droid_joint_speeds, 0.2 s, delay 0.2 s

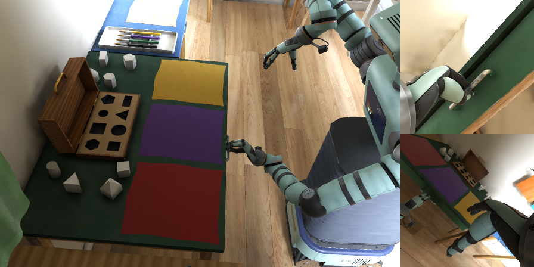R joints 125 78 -68 132 -128 110 -132, 468 -145 1001, 0 0 -100, 100 0 0, 81, tips 13 -10 103, 18 89 104, 3 90 105. L joints 69 24 -88 78 -29 -111 155, 631 18 737, 98 -2 -18, -18 1 -98, 0, tips 13 -35 103, 17 -40 103, 4 -37 103. Torso joints 106. Base. Camera 750 801 1728, -2 -65 -76, -100 -3 5

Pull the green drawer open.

[0.00, 0.00, 0.00, 0.00, 0.00, 0.00, 0.00, 0.00, 0.000, 0.000, 0.000, 0.000, 0.000, 0.000, 0.000, 0.000, 0.000, -0.07, 0.08, -0.01, 0.30, 0.08, -0.12, -0.12, 1.00, 0.000, 0.000, 0.000, 0.000, 0.000, 0.000, 0.000, 0.000, 0.000, 0.000, 0.000, 0.000, 0.00]
